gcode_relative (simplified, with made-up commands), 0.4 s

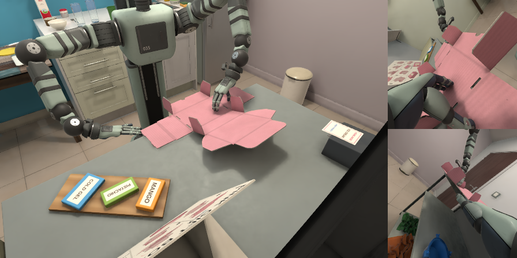R 433 -272 758, 11 40 -91, 29 86 42, 23, tips 46 87 63, 22 118 84, 4 127 89, -15 122 82. L 492 152 833, 9 0 -100, -24 97 -2, 81, tips 14 9 102, 18 -83 106, 3 -90 105, -10 -90 102. Base. Camera 1152 -326 1379, -68 35 -65, 47 88 -3

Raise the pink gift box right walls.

T1 G91 G1 X4.3 Y33.2 Z20.8 A0.3 B-0.4 C2.0 S23.2
T2 G91 G1 X0.0 Y0.0 Z0.0 A0.0 B0.0 C0.0 S68.2
